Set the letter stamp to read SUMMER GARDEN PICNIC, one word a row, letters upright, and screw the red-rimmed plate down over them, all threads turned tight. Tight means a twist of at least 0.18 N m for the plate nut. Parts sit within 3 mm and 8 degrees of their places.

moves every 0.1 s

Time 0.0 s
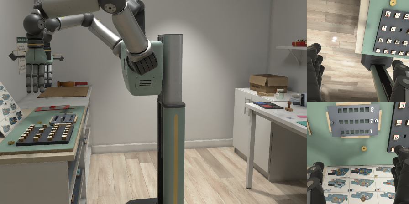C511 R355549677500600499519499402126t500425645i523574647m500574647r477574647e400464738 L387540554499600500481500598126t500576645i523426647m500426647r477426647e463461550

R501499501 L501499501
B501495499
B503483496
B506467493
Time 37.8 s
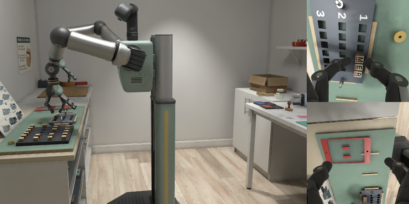C511 R342562778500600500599500515100t500441645i523601630m500558647r477602629e409475808 L363591682503600502401503484024t500522645i523398630m500480646r477397629e394493622

L522484463500500499500
L526492454
L528497452
L528499452499500499500
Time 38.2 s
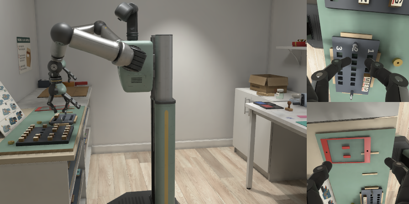C511 R342562778500600500599500515100t500441645i523601630m500558647r477602629e409475808 L374588663504600502401504484024t500522645i523397629m500480646r477397629e401490603

L528500453e523497459
L528499453e527497459
L529499453e530500459
L528501454e531503462
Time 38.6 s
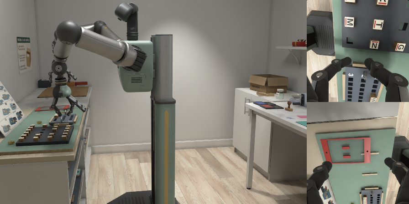C511 R342562778500600500599500515100t500441645i523601630m500558647r477602629e409475808 L385588643504600501401504484024t500522645i523397629m500480646r477397629e413489584

L524506460
L520511466
L514517477499500499500
L508520488
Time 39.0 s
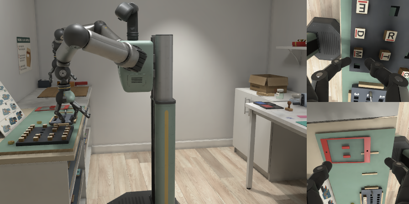C511 R342562778500600500599500515100t500441645i523601630m500558647r477602629e409475808 L393594630505600501401505484024t500522645i523397629m500480646r477397629e423493572

L503520495
L501515499
L501508500
hold
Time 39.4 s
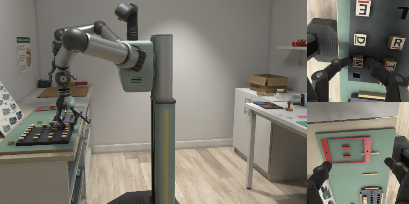C511 R342562778500600500599500515100t500441645i523601630m500558647r477602629e409475808 L393600630505600501401505484024t500522645i523397629m500480646r477397629e422497571

hold
L501500500t500499500
Lt500496500m500504500
L501500500
L501498500t500496500
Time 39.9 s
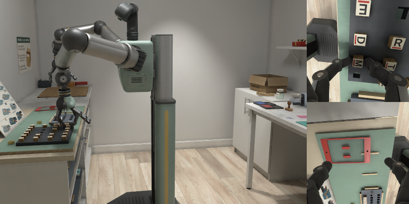C511 R342562778500600500599500515100t500441645i523601630m500558647r477602629e409475808 L393600630505600501401505484019t500519645i523397629m500483646r477397629e422497571

L501492500t500496500m500504500
L501484500t500501500m500499500
L498474505t500495498i500502502m500508497r500501501
L493470512t500489496i500506505m500517493r500504504e497480510
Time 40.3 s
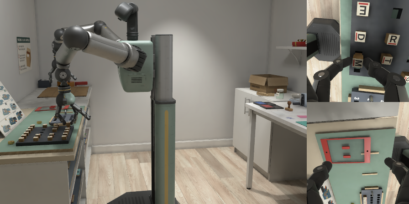C511 R342562778500600500599500515100t500441645i523601630m500558647r477602629e409475808 L392594630505600501401505484017t500518645i523397629m500484646r477397629e423494571

L485475525t500485494m500523490r500508506e484481523
L478484537i500506505r500507506e472487533
L474493543t500485494i500506505r500506505e467494539
L472497544i500506505r500507505e467498542
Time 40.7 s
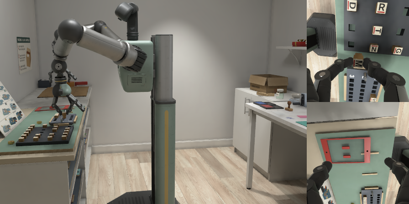C511 R342562778500600500599500515100t500441645i523601630m500558647r477602629e409475808 L383586645505600501401505484013t500517644i523404635m500486645r477404635e413488584

L473499544i500507505e470500543
L474499544e473501543
L475500543r500505503e476503544
L475500541i500503502r500505503e480503543
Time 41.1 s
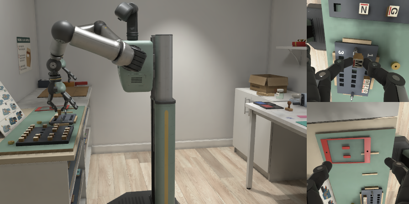C511 R342562778500600500599500515100t500441645i523601630m500558647r477602629e409474808 L372586664505600500401505484013t500516644i523411640m500486646r477411640e401488603

L478503537i500504502r500505503
L481506531
L486512522r500503501
L492516514i500504502
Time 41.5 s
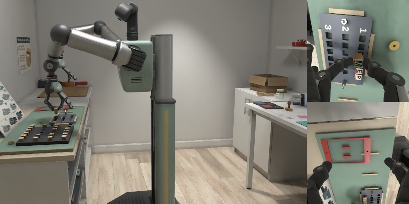C511 R342562778500600500599500515100t500441645i523601630m500558647r477602629e409475808 L363589678506600500401506484013t500516644i523415642m500486646r477416643e395491619

L497516506i500504502r500502501
L500513502i500504502r500504502
L501507499
Li500503501
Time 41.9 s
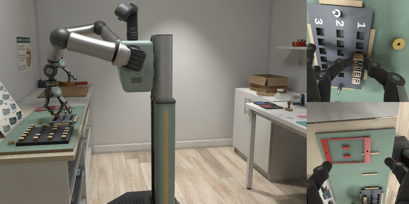C511 R342562778500600500599500515100t500441645i523601630m500558647r477602629e409474808 L362595680505600501401505484013t500516644i523419644m500486646r477420644e394495621

hold
hold
hold
L501501500
L501502500
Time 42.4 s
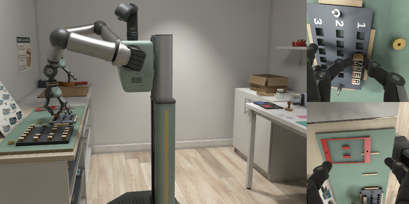C511 R342562778500600500599500515100t500441645i523601630m500558647r477602629e409475808 L362595680505600501401505484013t500516644i523421645m500486646r477421645e394495621

L501502500
L501502499
L501503499
L501503499
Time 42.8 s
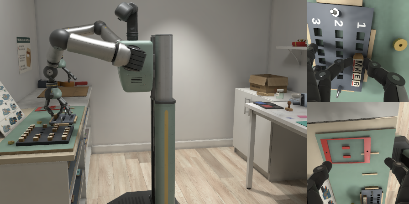C511 R342562778500600500599500515100t500441645i523601630m500558647r477602629e409475808 L362597680505600501401505484013t500516644i523421645m500486646r477421645e393496621

L501503500
L501504500
L501504499
L501504499
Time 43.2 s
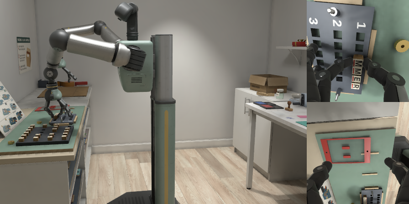C511 R342562778500600500599500515100t500441645i523601630m500558647r477602629e409475808 L362599680505600501401505484013t500516644i523421645m500486646r477421645e393497621

L501503499
L502502499
hold
hold
hold
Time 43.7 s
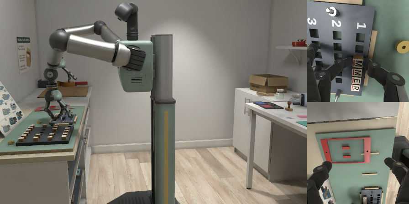C511 R342562778500600500599500515100t500441645i523601630m500558647r477602629e409475808 L362600680505600501401505484013t500516644i523421645m500486646r477421645e393498621

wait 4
Lt500492497m500511496
Lt500499500m500501500
Lt500501500m500499500
L501499499t500501500
Lt500501500
L501497499t500501500m500499500
L501490499t500503500m500498500
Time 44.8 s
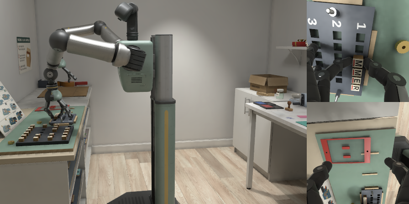C511 R342562778500600500599500515100t500441645i523601630m500558647r477602629e409475808 L362599680505600501401505484018t500519645i523421645m500483646r477421645e393498621

L501482498500499500500
L500478490500493500500i500497499r500497499
L499478481500486501500i500487493m500499500r500487493
L498483473500483500500t500501500i500486492m500498500r500486492
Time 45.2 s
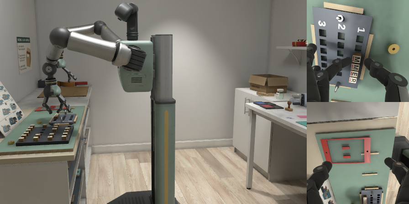C511 R342562778500600500599500515100t500441645i523601630m500558647r477602629e409475808 L361591676505600501404505474022t500521645i523418643m500481646r477417643e395493616

L497490467500482500500i500487492r500488492e509495475
L498496466500482500500t500501500i500487491r500490493
L497498466500481500500i500490492r500490492
L497499466500481500500i500493494r500492493e510496479
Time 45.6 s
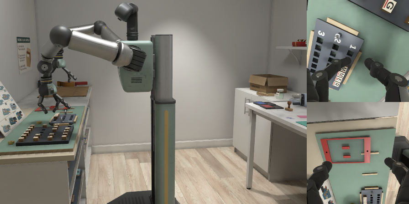C511 R342562778500600500599500515100t500441645i523601630m500558647r477602629e409475808 L359588662504600503415505448024t500522645i523401633m500480646r477402633e399493605

L498500465500482500500e511493481
L498499465499482500500i500498498r500496496
L497499465499481500500r500498498
L496499466500482501500
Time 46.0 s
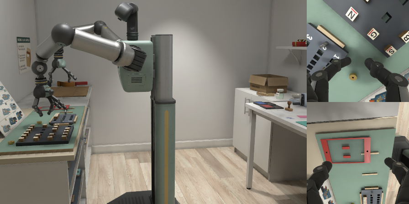C511 R342562778500600500599500515100t500441645i523601630m500558647r477602629e409475808 L358588647504600503432505427025t500522645i523398629m500480646r477402633e404491595

L497500466500482501500
L498500466500482500500r500498498
L497499466500482500500
L497499466500481500500
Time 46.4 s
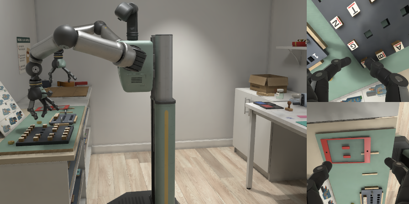C511 R342562778500600500599500515100t500441645i523601630m500558647r477602629e409475808 L356588632502600505455505411025t500522645i523398629m500480646r477404635e409494586

L497500466500481500500e510502487
L497500465499481500500
L497499466499482500500
L497500467500482500500
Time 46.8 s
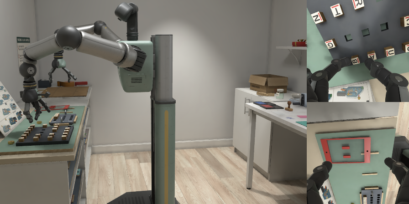C511 R342562778500600500599500515100t500441645i523601630m500558647r477602629e409475808 L354588618501600505482505402025t500522645i523398629m500480646r477404635e414495579

L497502466500482501500
L497506467500482501500
L498511471500483500500
L499517479499486500500
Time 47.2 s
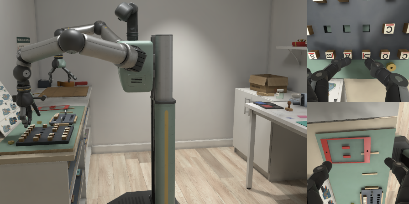C511 R342562778500600500599500515100t500441645i523601630m500558647r477602629e409475808 L352591604500600505509505401025t500522645i523398629m500480646r477404635e418499574

L500520488499492500500
L501518495
L501514499
L501507501
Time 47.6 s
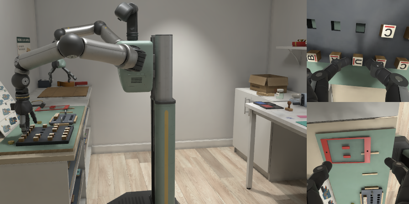C511 R342562778500600500599500515100t500441645i523601630m500558647r477602629e409475808 L352599600500600505516505401025t500522645i523398629m500480646r477404635e418503573

hold
L501499500
hold
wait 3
L500499501
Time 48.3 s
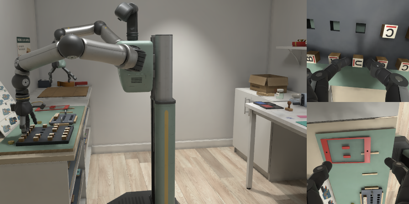C511 R342562778500600500599500515100t500441645i523601630m500558647r477602629e409475808 L352600601500600505516505401025t500522645i523398629m500480646r477404635e418503573

hold
hold
hold
L502500500t500497500m500502500r500493494
Lt500495500m500504500
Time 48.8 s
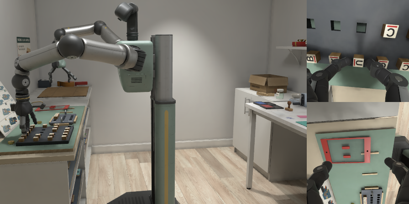C511 R342562778500600500599500515100t500441645i523601630m500558647r477602629e409475808 L352600601500600505516505401023t500521645i523398629m500481646r477403634e417503573

L502500499
L502498499t500495500m500504500
L502491500t500495500m500504500e500493502
L501483501t500497499m500504499
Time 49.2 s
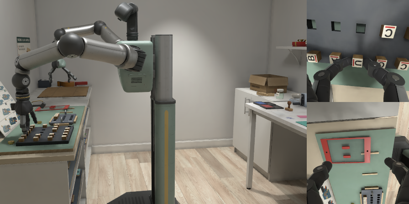C511 R342562778500600500599500515100t500441645i523601630m500558647r477602629e409475808 L352598601499600505516505401016t500517645i523398629m500483647r477399631e418502573

L501475505500504500500t500492497i500503503m500513495r500501501
L503472510500509500500t500487494i500506505m500522490r500504503
L503477518500514500500t500486493i500506505m500523489r500507506
L504484526500518500500t500485493i500506505m500523489r500507505
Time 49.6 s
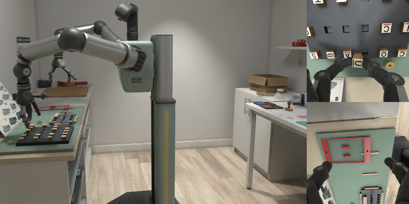C511 R342562778500600500599500515100t500441645i523601630m500558647r477602629e409475808 L353588607500600505500505400013t500516644i523403634m500485646r477404635e418497575

L505491530500519500500i500506505r500506505
L505495530500519500500i500507505r500507505
L505498530501518499500i500507504r500507504e489493514
L506499532501519499500i500507504r500504503
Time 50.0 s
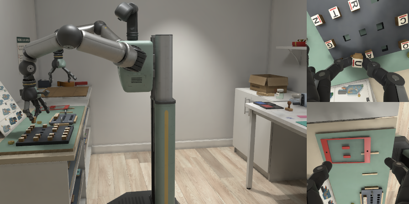C511 R342562778500600500599500515100t500441645i523601630m500558647r477602629e409475808 L355586620502600505472505404013t500515644i523411639m500485646r477412641e415493579

L506499532500519500500i500507504r500503502
L506500531500518500500i500507504r500504502
L505500531501519500500i500507504r500501500
L505500531501519500500i500506503r500501500
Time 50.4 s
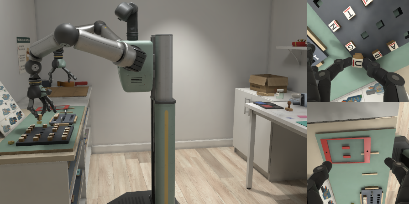C511 R342562778500600500599500515100t500441645i523601630m500558647r477602629e409475808 L357586634503600504446505416013t500515644i523419644m500485646r477415642e410492586

L505499530501518500500r500502501
L506499531500518500500i500503501r500504502
L506499531500519500500e488494523
L505499531501519500500e489494523
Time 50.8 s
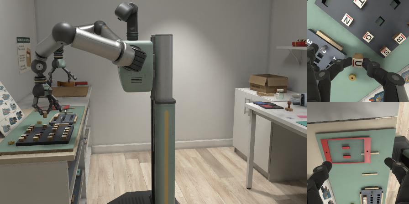C511 R342562778500600500599500515100t500441645i523601630m500558647r477602629e409475808 L359586648504600503424505435013t500515644i523422645m500485646r477418643e405490594

L505499531501519500500r500503501
L506500530500518500500
L506500530500518500500r500503501
L505500530501519500500
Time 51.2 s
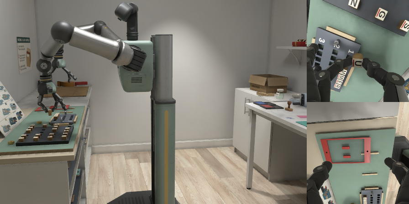C511 R342562778500600500599500515100t500441645i523601630m500558647r477602629e409475808 L361586662505600502409505458013t500515644i523422645m500485646r477421645e401488604

L505502530501519500500
L505505529500518500500
L505511524500514500500
L504516518500510501500
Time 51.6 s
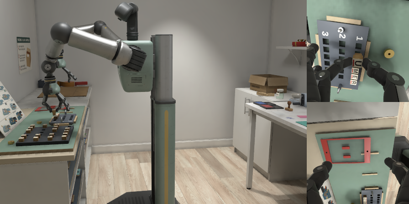C511 R342562778500600500599500515100t500441645i523601630m500558647r477602629e409474808 L362590673505600501402505481013t500515644i523422645m500485646r477422645e397489615

L503516509
L502513502501501500500
L501508499
L501502499500500500500
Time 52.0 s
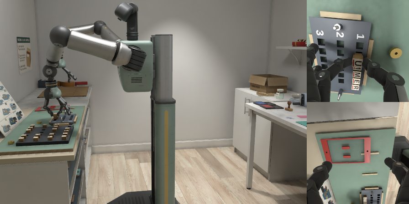C511 R342562778500600500599500515100t500441645i523601630m500558647r477602629e409474808 L363595675505600501401505484013t500515644i523422645m500485646r477422645e395492617

hold
hold
hold
L500500499
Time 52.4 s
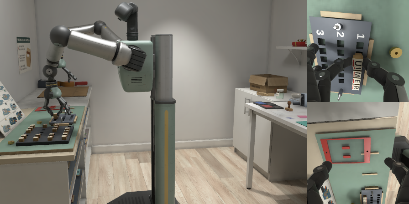C511 R342562778500600500599500515100t500441645i523601630m500558647r477602629e409474808 L363595675505600501401505484013t500515644i523422645m500485646r477422645e395492617

L500502499501500499500
L500503499
L500502499500500499500
L501502500
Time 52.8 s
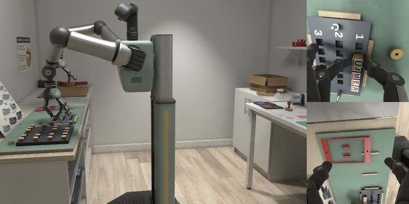C511 R342562778500600500599500515100t500441645i523601630m500558647r477602629e409474808 L362596675507600501402507484013t500515644i523422645m500485646r477422645e395493617

L502502500e499500504
L502503499e500499502
L501504499
L501505499
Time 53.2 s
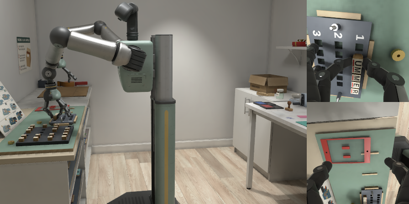C511 R342562778500600500599500515100t500441645i523601630m500558647r477602629e409475808 L362598675507600501402507484013t500515644i523422645m500485646r477422645e395493618

L501505499
L501503499
L501502500
hold
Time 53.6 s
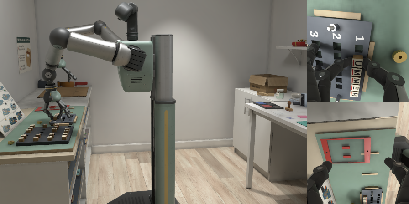C511 R342562778500600500599500515100t500441645i523601630m500558647r477602629e409475808 L362600675507600501402507484013t500515644i523422645m500485646r477422645e394495618

hold
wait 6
Lt500491497m500515494
L501498500t500499499m500503499
Lt500501500m500499500
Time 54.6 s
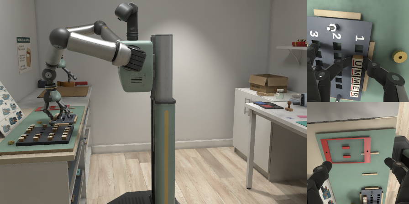C511 R342562778500600500599500515100t500441645i523601630m500558647r477602629e409475808 L362599675507600501402507484014t500516644i523422645m500484646r477422645e394494618

hold
L501499499t500501500m500499500
L501497499
L501491499t500503500m500498500
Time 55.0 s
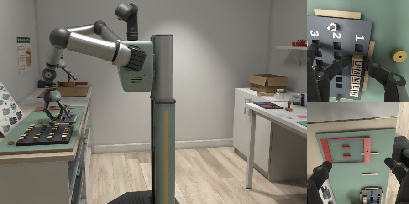C511 R342562778500600500599500515100t500441645i523601630m500558647r477602629e409475808 L362599675507600501402507484018t500518644i523422645m500482646r477422645e394494618

L501484497
L498478490
L495476480t500502500i500488494r500488494
L489482467500500501500t500502500i500483491r500483491
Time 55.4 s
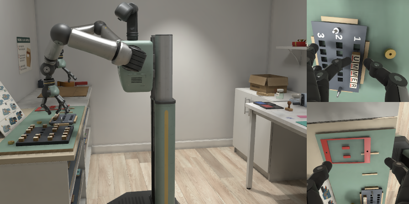C511 R342562778500600500599500515100t500441645i523601630m500558647r477602629e409475808 L361591671506600501401506484022t500520645i523420644m500481646r477420644e397489615

L486491458i500482489m500499500r500483490
L484496453i500488491r500489492
L484499453i500492493r500494495
L484500454i500493495r500496497e507499485
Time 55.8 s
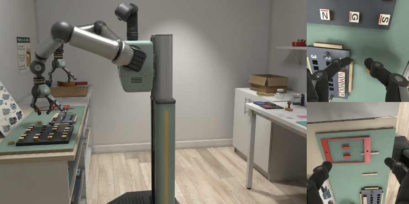C511 R342562778500600500599500515100t500441645i523601630m500558647r477602629e409475808 L353588652506600501401506484024t500522645i523402633m500480646r477404635e401488605

L486502458
L488507464i500497498
L491513470r500496496
L494518481500500501500
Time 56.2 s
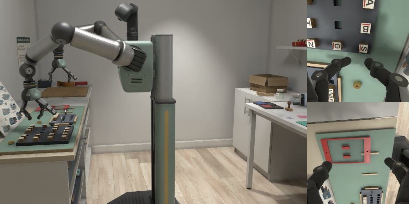C511 R342562778500600500599500515100t500441645i523601630m500558647r477602629e409475808 L348592636506600501401506484024t500522645i523397629m500480646r477400632e403490600

L497520490
L500517497e495516498
L502512499e495516498
L502507500e497511499
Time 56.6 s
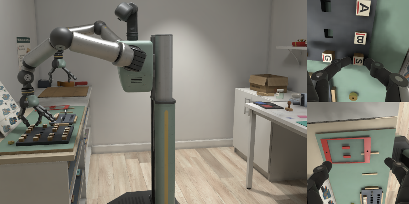C511 R342562778500600500599500515100t500441645i523601630m500558647r477602629e409475808 L347599634505600501401505484024t500522645i523397629m500480646r477398629e401496598

hold
hold
hold
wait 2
L501499498
